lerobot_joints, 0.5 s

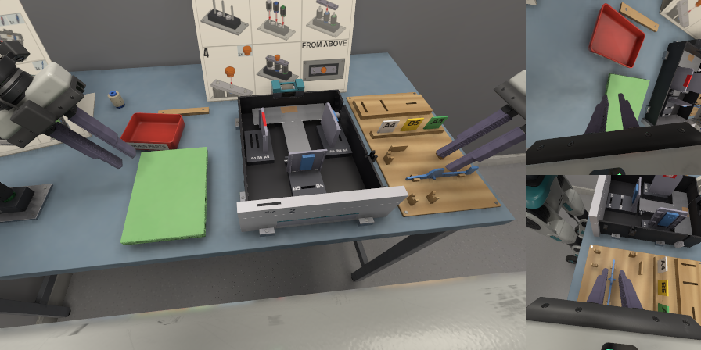R joints 63 85 -64 90 -63 87 -87, 394 -414 69, -1 50 -87, 100 2 0, 26. L joints 68 62 -60 101 -78 86 58, 454 241 84, 0 -43 -90, 36 -85 40, 24. Torso joints 343. Base. Head -6 56. Camera 141 -7 443, 56 -5 -83, -10 -100 0
{"right_j1.pos": 63.1, "right_j2.pos": 84.8, "right_j3.pos": -63.9, "right_j4.pos": 90.1, "right_j5.pos": -62.5, "right_j6.pos": 87.3, "right_j7.pos": -87.0, "right_grip.pos": 20, "left_j1.pos": 68.0, "left_j2.pos": 62.0, "left_j3.pos": -60.4, "left_j4.pos": 101.3, "left_j5.pos": -78.0, "left_j6.pos": 86.4, "left_j7.pos": 58.1, "left_grip.pos": 19, "t1.pos": 342.7, "forward.pos": 0.0, "left.pos": 0.0, "turn_left.pos": 0.0, "pan.pos": -5.6, "tilt.pos": 56.0}

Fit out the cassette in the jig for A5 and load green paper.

{"right_j1.pos": 60.0, "right_j2.pos": 84.1, "right_j3.pos": -65.6, "right_j4.pos": 89.3, "right_j5.pos": -62.8, "right_j6.pos": 83.1, "right_j7.pos": -89.5, "right_grip.pos": 20, "left_j1.pos": 68.0, "left_j2.pos": 62.0, "left_j3.pos": -60.4, "left_j4.pos": 101.3, "left_j5.pos": -78.0, "left_j6.pos": 86.4, "left_j7.pos": 58.1, "left_grip.pos": 19, "t1.pos": 342.7, "forward.pos": 0.0, "left.pos": 0.0, "turn_left.pos": 0.0, "pan.pos": -5.6, "tilt.pos": 56.0}
